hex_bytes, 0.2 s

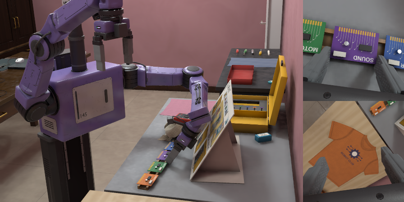R -117 268 1142, 0 100 0, 69 0 72, 94. L 53 734 1472, -51 84 19, 35 0 94, 79. Base. Camera 756, -1 32 95, 100 4 0

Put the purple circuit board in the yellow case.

800800800800800800000880819758800800800384800800800
